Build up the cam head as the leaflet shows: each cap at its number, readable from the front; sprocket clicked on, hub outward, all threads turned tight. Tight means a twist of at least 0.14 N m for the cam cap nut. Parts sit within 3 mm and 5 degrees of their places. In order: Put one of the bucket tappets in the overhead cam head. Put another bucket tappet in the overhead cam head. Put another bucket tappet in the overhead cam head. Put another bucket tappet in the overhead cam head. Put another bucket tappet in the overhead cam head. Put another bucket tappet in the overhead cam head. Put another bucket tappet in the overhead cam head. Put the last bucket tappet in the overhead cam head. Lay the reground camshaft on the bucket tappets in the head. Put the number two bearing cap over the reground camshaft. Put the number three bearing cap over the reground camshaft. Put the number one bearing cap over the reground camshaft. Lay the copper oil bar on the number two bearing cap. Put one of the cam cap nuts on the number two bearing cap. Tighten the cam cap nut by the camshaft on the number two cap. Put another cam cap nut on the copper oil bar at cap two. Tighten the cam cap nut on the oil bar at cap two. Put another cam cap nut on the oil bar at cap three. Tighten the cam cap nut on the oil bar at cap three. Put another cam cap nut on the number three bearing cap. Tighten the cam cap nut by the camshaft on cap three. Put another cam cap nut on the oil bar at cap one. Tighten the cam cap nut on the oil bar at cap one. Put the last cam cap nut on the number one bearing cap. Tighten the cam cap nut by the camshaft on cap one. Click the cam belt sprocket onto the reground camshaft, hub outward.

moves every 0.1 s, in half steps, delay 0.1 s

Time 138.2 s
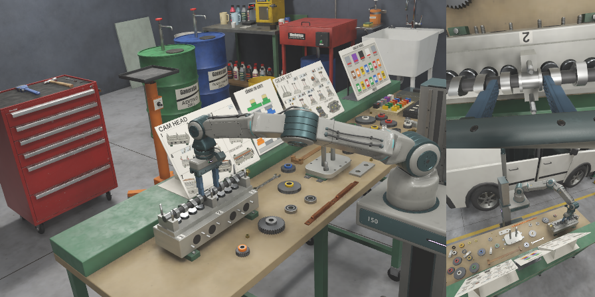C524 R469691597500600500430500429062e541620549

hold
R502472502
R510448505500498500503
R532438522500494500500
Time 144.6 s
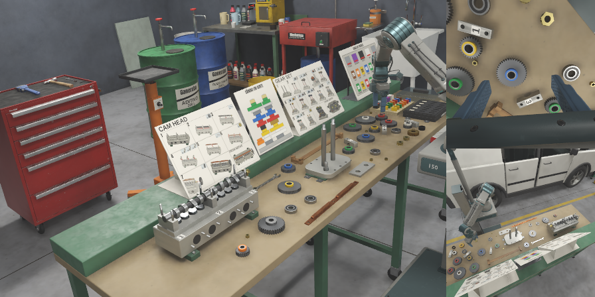C524 R671690763500600500509500400084e658588691

R605548570502478500500e543540589
R605550570502480500500e551544588
R605550570502480500500e557548587
R605550570502478500500e563552583
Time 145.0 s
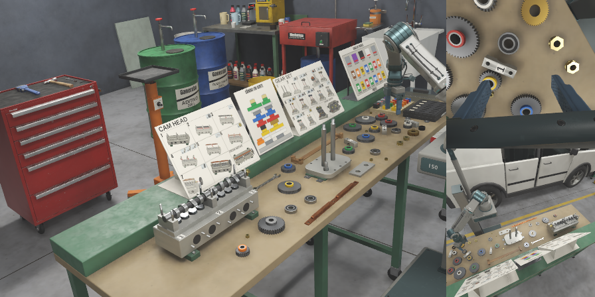C524 R693701777500600500524500403084e668598709

R603550569502478500500e568556580
R603550569500480500500e574562574
R597550567500480500500e575566566
R571546548502486500500e557554548
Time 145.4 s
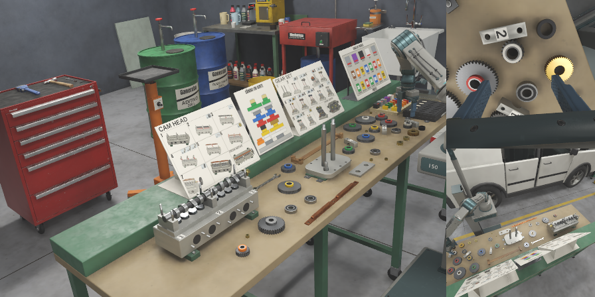C524 R715711792500600499539499408084e684611725

R539538526502492500500e531536528
R511520509
R502508502
hold
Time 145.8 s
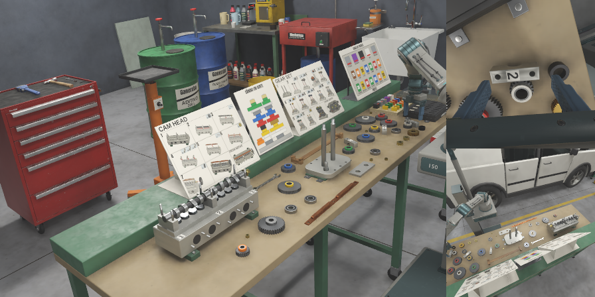C524 R722718797500600500544500410084e688616729

hold
R499516508
R498534516500498500500
R499544514
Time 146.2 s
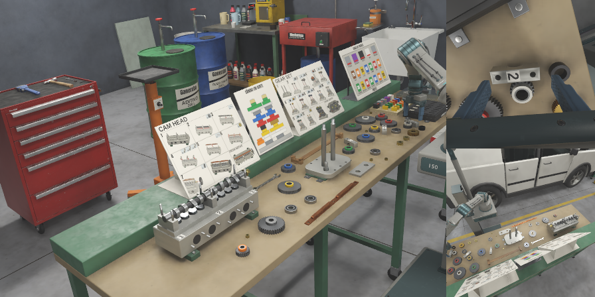C524 R722720798500600500544500410084e688619731

R499538506
R500522500
hold
R500500500
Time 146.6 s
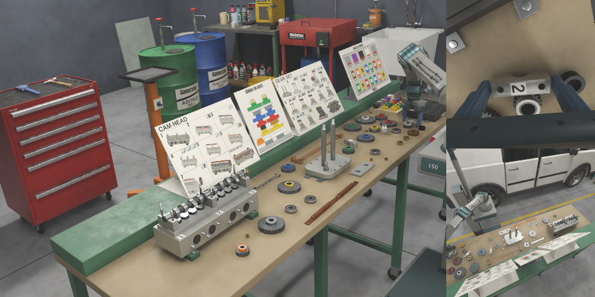C524 R722726800500600500544500410084e689622732

R500500500500500500460
R500500500500500500460
R500500500500500500460
R500498500500500500490
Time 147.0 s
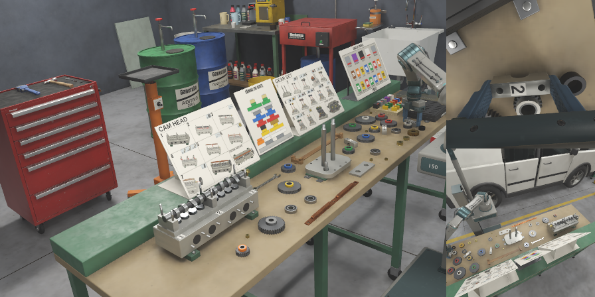C524 R722727800500600500544500410076e689622732

R500498498500500500490
R500498500502500500490
R500500500
R500500500500500500500
hold
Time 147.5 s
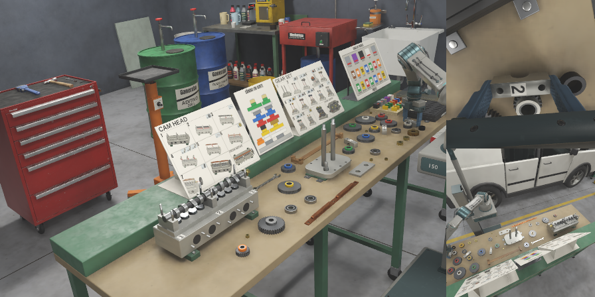C524 R722726800500600501544501410076e689622732

hold
hold
R500470500
R496440498500502500500
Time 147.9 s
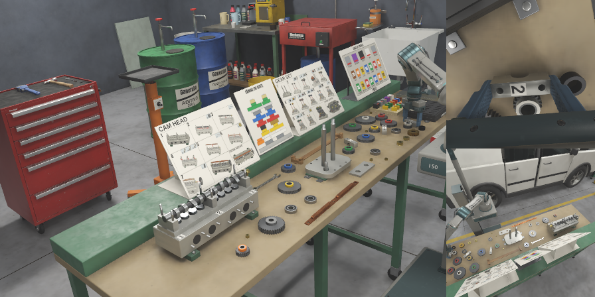C524 R722725800500600500544500410076e689621732

R479416486500510500500e475448471
R459414471500518500500e456440459
R432422457500530500500e439436447
R414436442498538500500e428440438
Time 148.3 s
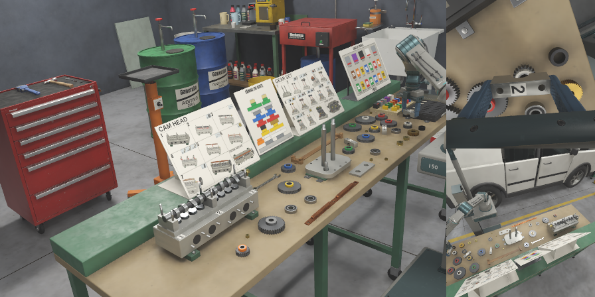C524 R715708794500600501533501405076e681608723

R405444433498544500500e423444429
R403444433498544500500e428448424
R403444433498544500500e432452420
R403444433498544500500e437458417
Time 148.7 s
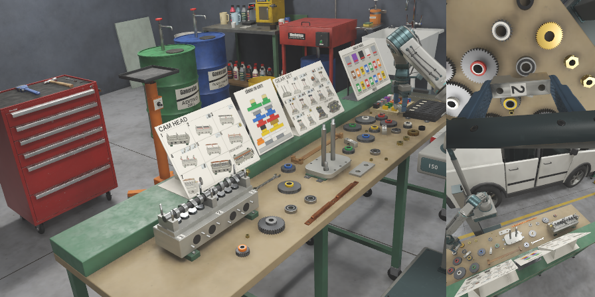C524 R695696781500600501502501400076e666597708

R401444433498544500500e441462413
R403444433498544500500e447466412
R402444435498544500500e453470410
R402444435500544500500e458474409
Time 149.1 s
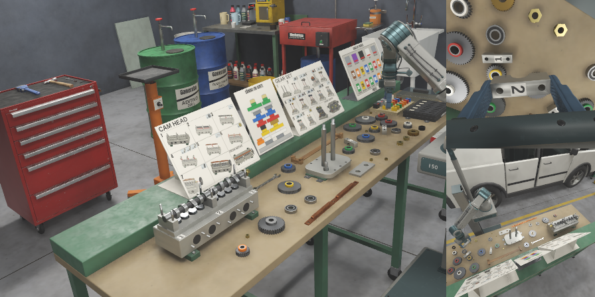C524 R675684767500600500470500405076e655589689

R403444433500544500500e461480409
R405444433498544500500e467484412
R406446436498544500500e471490416
R410448438498542500500e476494421
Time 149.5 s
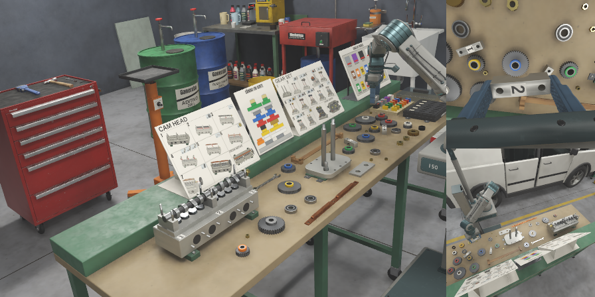C524 R655673753500600501442501419076e648586670

R427458448498534500500e483496438
R450470464500524500500e488498459
R474486483e494500479
R490496495
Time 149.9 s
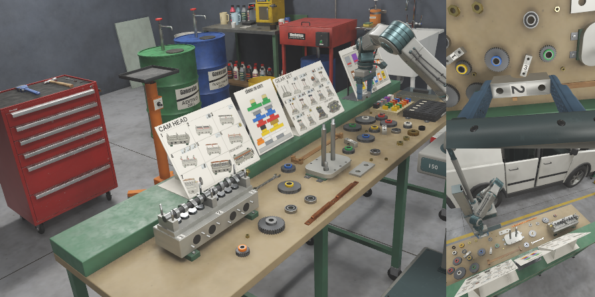C524 R643666745500600501428501431076e646585660

hold
hold
hold
hold
B505500500
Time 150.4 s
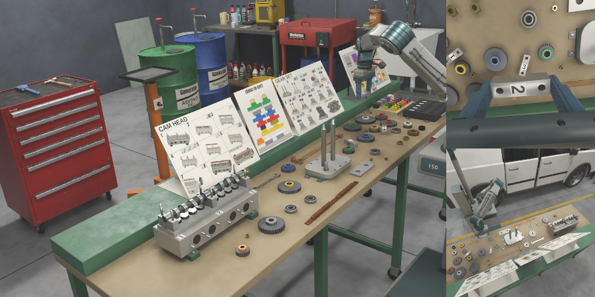C524 R643666745500600501428501431076e646585660

B512500500
B522500500
B531500500
B540500500
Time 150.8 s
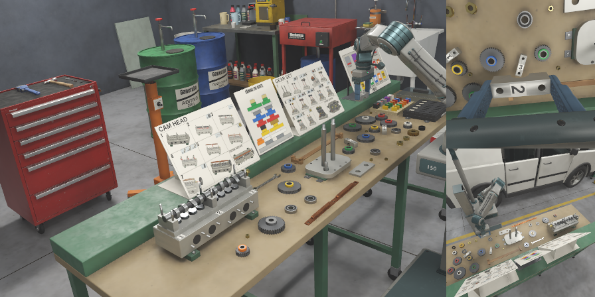C524 R639666741500600500428500431076e640585654

B547500500
B554500501
B560500501
B565500500
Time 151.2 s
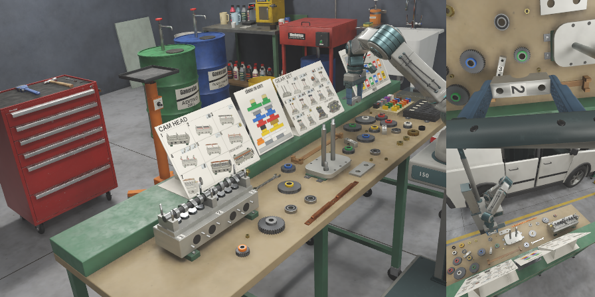C524 R625666726500600500428500430076e625585639

B569500500
B572500500
B573500500
B573500500
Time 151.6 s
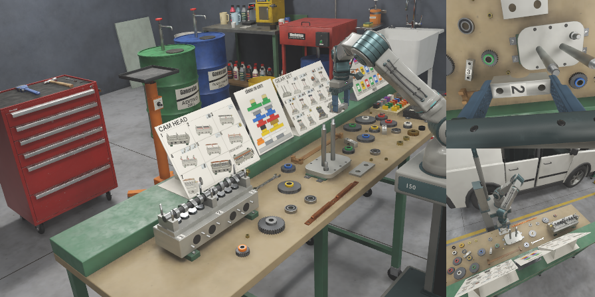C524 R604666706500600501428501430076e604585618

B572500500
B570500500
B566500500
B561500500
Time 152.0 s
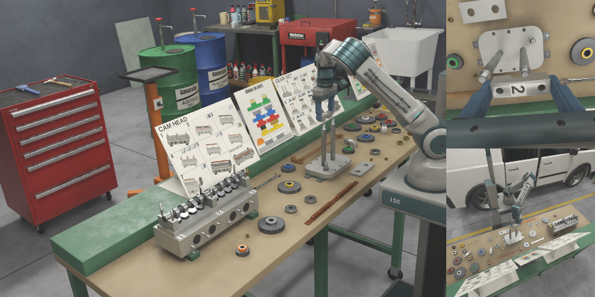C524 R583666685500600501428501430076e583585597

B556500500
B550500500
B542500500
B533500500
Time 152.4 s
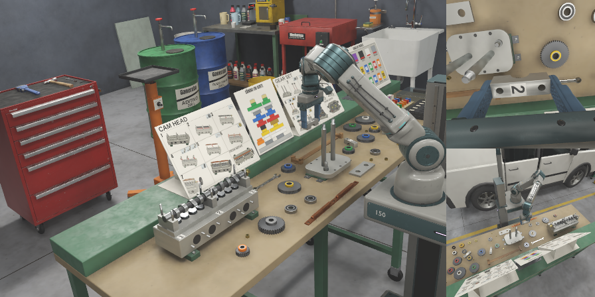C524 R567666668500600501428501430076e568585582

B525500500
B516500500
hold
hold
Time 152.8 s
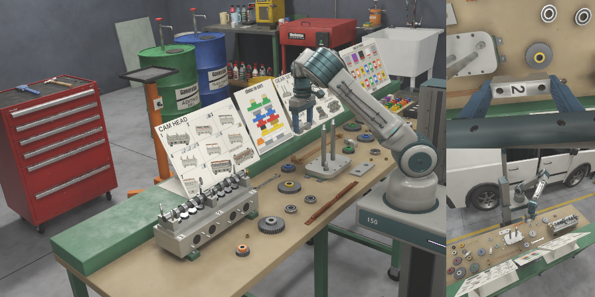C524 R561666662500600501428501430076e563585577

hold
R472502481500512500500 B501500500
R440506459500526500500
R412508438500538500500e466526442
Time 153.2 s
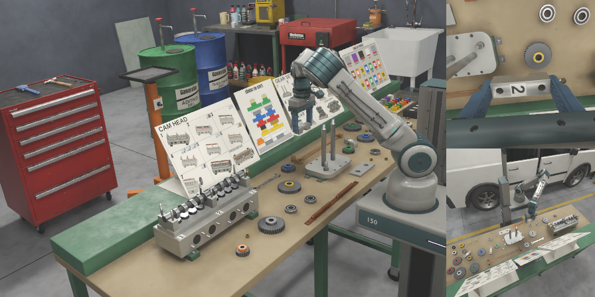C524 R557667660500600500424500435076e561586573

R397510429500548500500e459534431
R388512422500552500500e460540427
R384512419498552500500e463544432
R386512421498552502500e468546438
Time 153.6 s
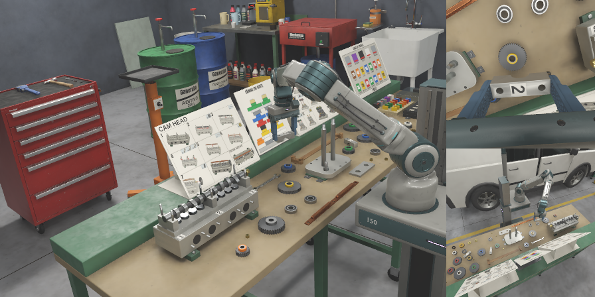C524 R536669644501600501407501464076e553595558

R386512421500554502500e472546443
R386512421500554500500e474548447
R386512419500554500500e475550455
R386514421500554500500e476550463
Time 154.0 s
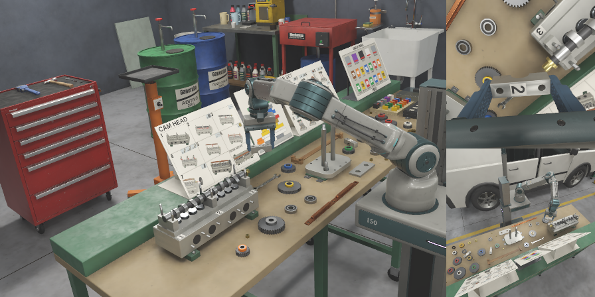C524 R512671628501600501400501502076e547605547

R386512421500552502500e477550471
R388512422500552502500e478548482
R388512422500554502500e479548492
R388512424500554500500e477548506
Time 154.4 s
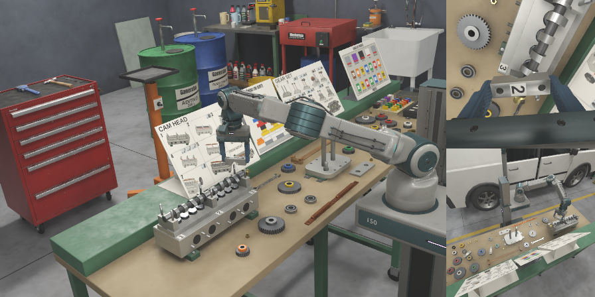C524 R488674611501600501408500539076e543616542

R391512426500550500500e478546518
R412510440500542502500e480538522
R438506459500530502500
R468500480500516502500
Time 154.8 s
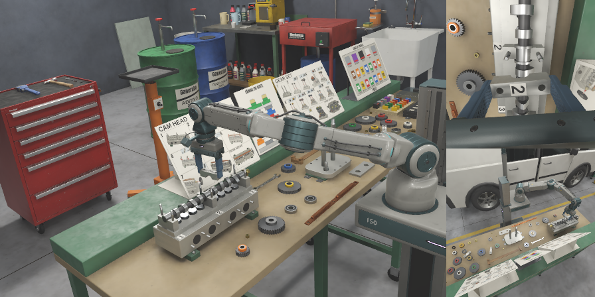C524 R468677597501600501426500567076e539624546

R488500497500506502500
hold
R502498502
R502500500
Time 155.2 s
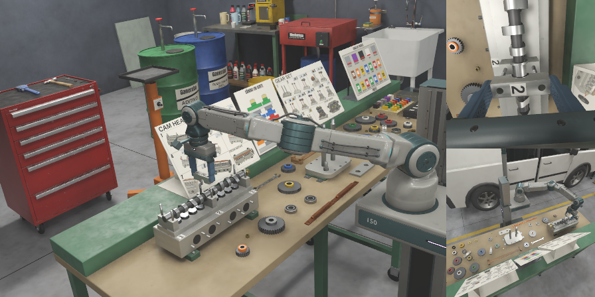C524 R465677595500600501429500570076e538624547

R504512500
R506526501
R506530499498500500500
R502528498
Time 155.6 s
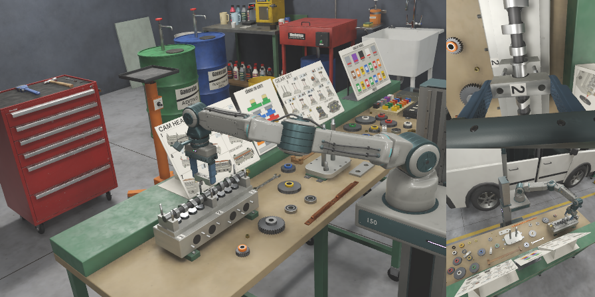C524 R466680595500600500429500570076e538626545

R500530500
R500536500
R500530500
R500520500
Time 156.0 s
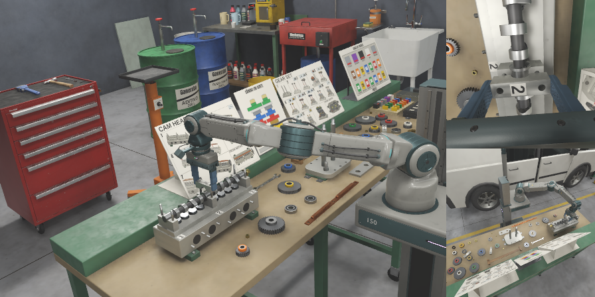C524 R466687595500600500429500570076e538628544

R500510500
hold
hold
hold
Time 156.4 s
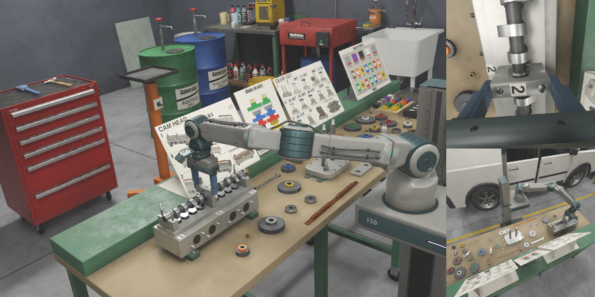C524 R466689595500600500429500570076e537629544

R500506500
R500514500e498512496
R500514500
hold
hold
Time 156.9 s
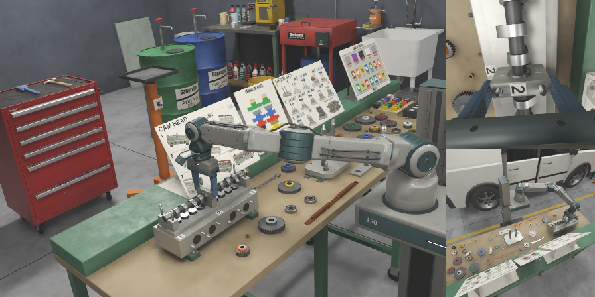C524 R466691595500600500429500570076e537630544

R502500500500500500513
hold
hold
R500498502
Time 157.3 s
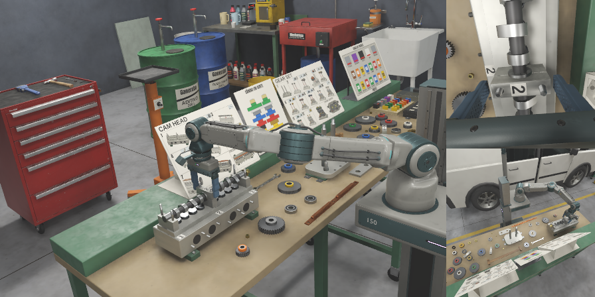C524 R466691595500600500429500570089e537630543

hold
hold
hold
hold
R502470502
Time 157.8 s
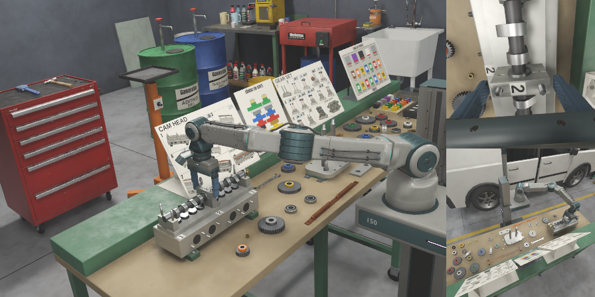C524 R466691596500600500429500570089e537630544

R509444509
R535440532500502500500
R562458555500504500500e510468497
R582478575500506500500e508474497
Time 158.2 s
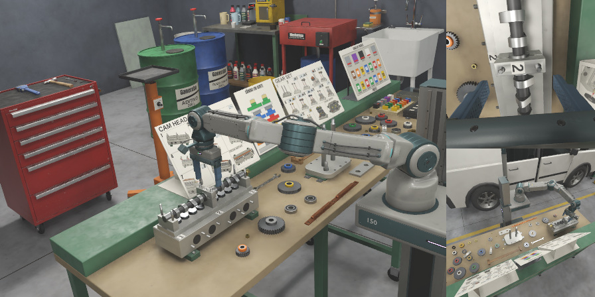C524 R473681602500600500430500571089e539623544

R593492586500508500500e508476505
R599498593500508500500e506474517
R600500595500508500500e503480526
R599500593500508500500e501486532
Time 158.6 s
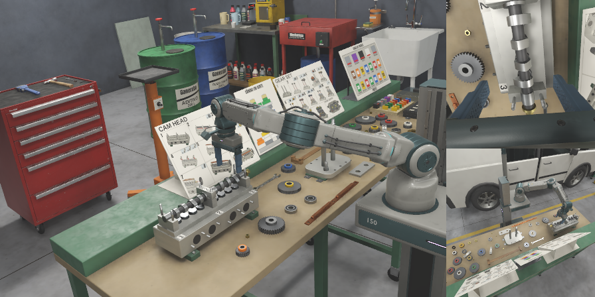C524 R493680621499600500434500575089e541618547

R595508589500508498500
R584530577500506498500
R573554568500506500500
R573582568500506500500e485532545
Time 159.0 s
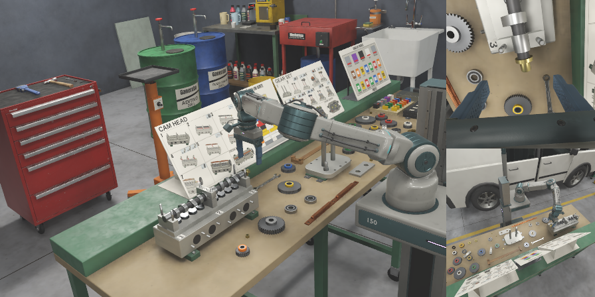C524 R511686637500600500437500578089e540617555

R578598575500506500500e482546556
R580602575500506500500e483550563
R573592568502506500500
R557572552
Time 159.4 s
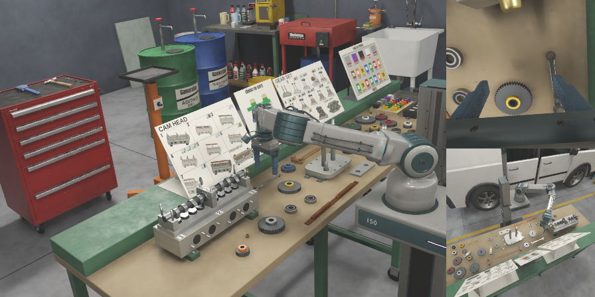C524 R527706652500600500441500581089e537627568

R538550536
R520526520500502500500
hold
hold
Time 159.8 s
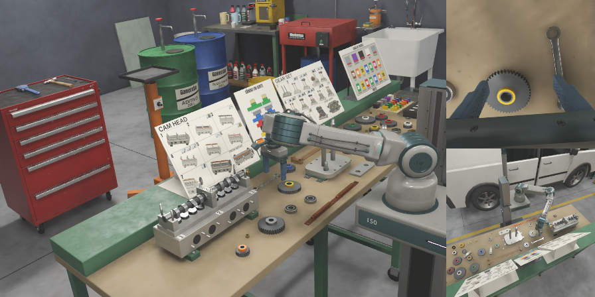C524 R532713657500600500442500581089e536630573

hold
hold
B499500500
B490500500
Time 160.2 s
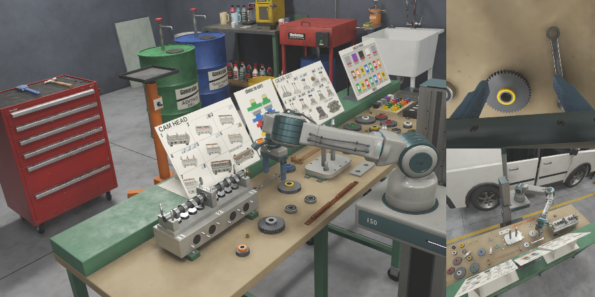C524 R532713657500600500442500581089e536630573

B476500500
R504500502 B460500501
B450500501
B447500501
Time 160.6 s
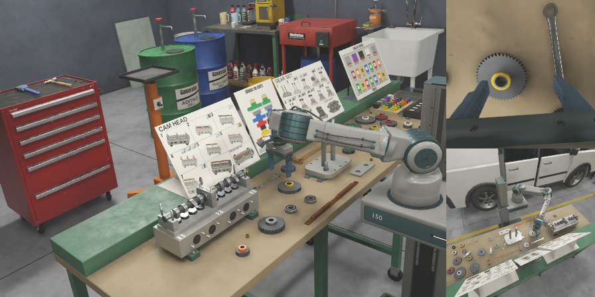C524 R542713667500600500442500581089e546630583

B452500500
B463500500
B479500500
hold
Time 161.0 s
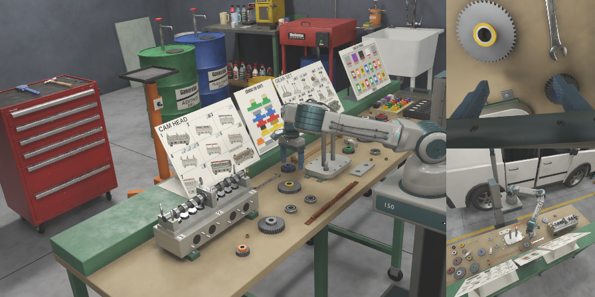C524 R553713679499600500442500581089e558630594

hold
hold
hold
hold
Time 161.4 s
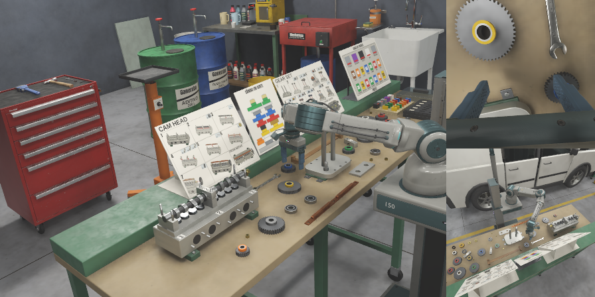C524 R553713678500600500442500581089e557630594

hold
R511474511
R526444523500502500500
R539412534500504500500e518456524
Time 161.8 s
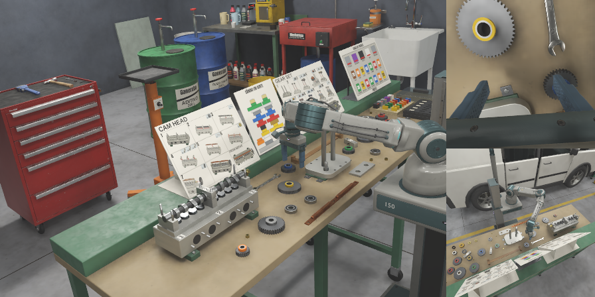C524 R555707681500600500442500581089e559626596

R548394541500504500500e523450531
R551382548500504500500e528444537
R555380550500504500500e532446542
R559388553500504500500e533454548
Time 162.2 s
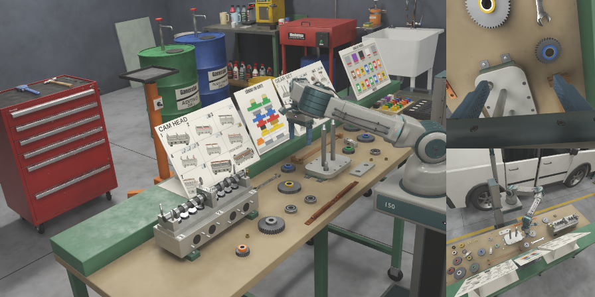C524 R565684690499600500444500583089e564615603

R566406557500504500500e534462556
R575442568500506500500e535478570
R582478577500506498500e535494582
R591498586500508498500e538506593
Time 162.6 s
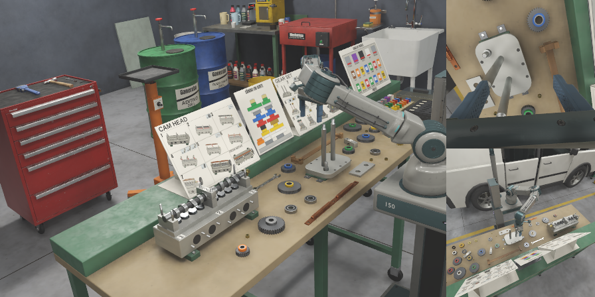C524 R580671704500600500448500585089e571610617

R597502591500508500500e546512597
R590512580500506500500e545516587
R575528568500506500500e540522575
R573560568502506500500e538538577
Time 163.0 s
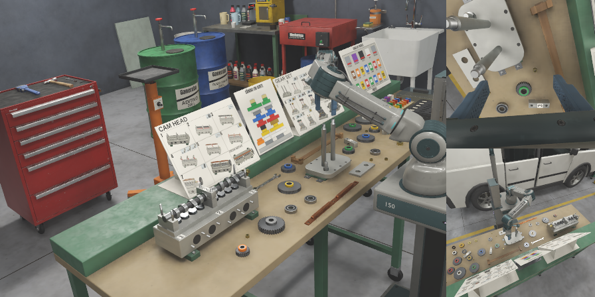C524 R598673721500600499452501588089e580614635

R584588579502506500500e545556587
R588598580500506500500e553564588
R581592573500506500500e558562581
R575588568502506500500e563562573
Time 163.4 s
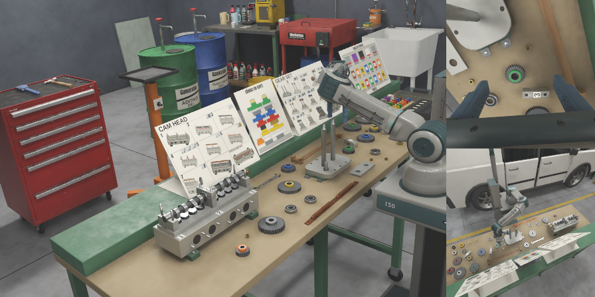C524 R615692737500600499456501590089e591626653

R575588568502506500500e569566570
R573590568502506500500
R566588561
R544576541502502500500
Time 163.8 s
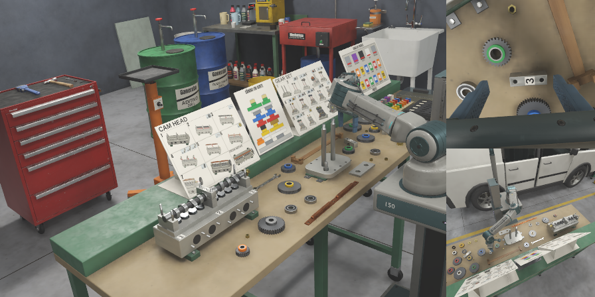C524 R630710751500600499459501591089e607640667

R522558520502502500500
R503530506
R500510502
hold
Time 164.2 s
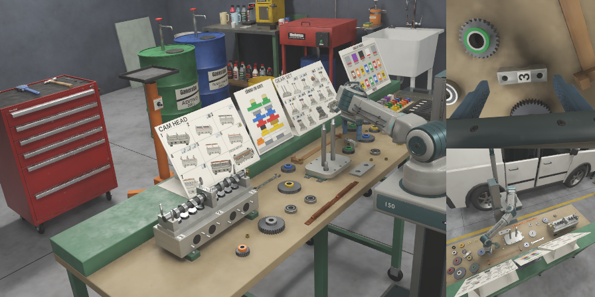C524 R633718753500600500460500592089e611645670

R498500500
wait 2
R498518502
R496538502
R498544502
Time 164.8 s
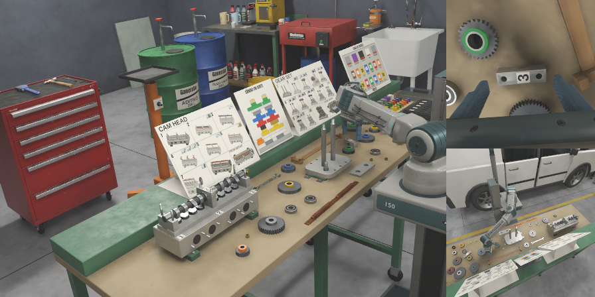C524 R633720754500600500460500592089e611647670

R500534500e500526502
R500518500
R500508500
hold
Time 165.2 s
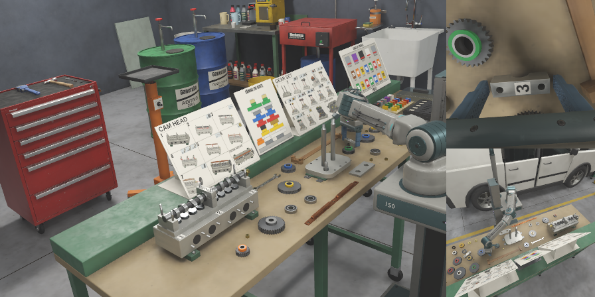C524 R632726754500600500460500592089e611650670

R500500500500500500460
R500498500500500500460
R500498500500500500460
hold
hold
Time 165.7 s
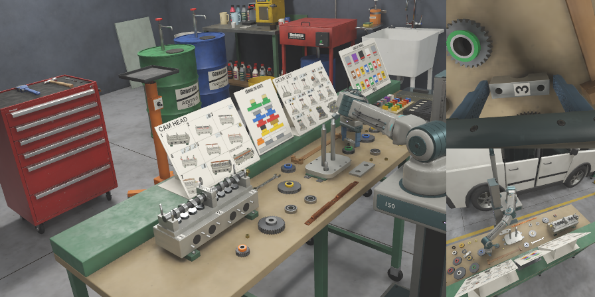C524 R632726754500600500460500592080e611650670

R500500500500500500490
R500500498500500500490
R500500498500500500490
hold
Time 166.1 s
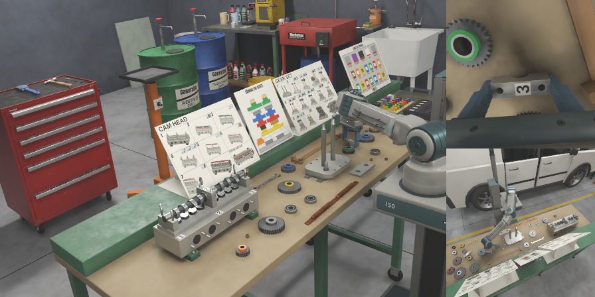C524 R632726754500600500460500592076e611650670

hold
R500500500
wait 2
R500470500
R496436498500498500500
R480408482500486500500
R462402464500472500500
